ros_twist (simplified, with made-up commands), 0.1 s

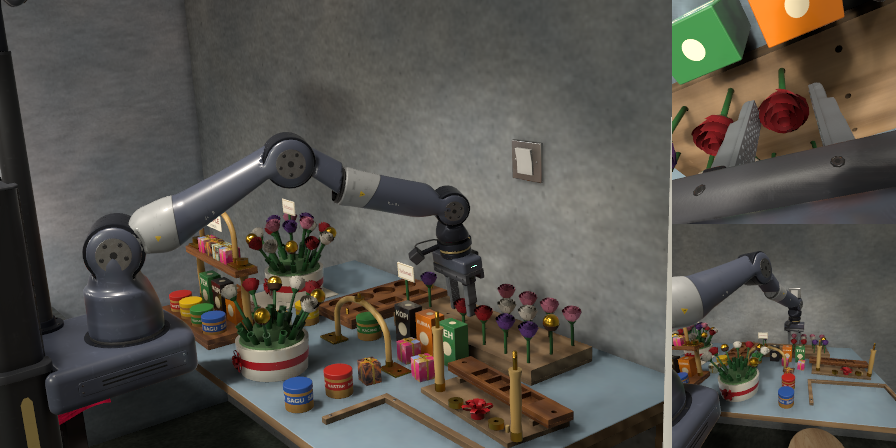R 676 -291 919, 14 1 -99, 12 99 3, 44. Base. Camera -514 -1550 1557, 56 79 -25, 81 -59 -7

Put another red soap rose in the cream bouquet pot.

twist: {linear: {x: 0.000, y: 0.000, z: 0.000}, angular: {x: 0.00, y: 0.00, z: 0.00}}
gripper: {position: 0.023}
cmd_vel: {linear: {x: 0.000, y: 0.000}, angular: {z: 0.00}}
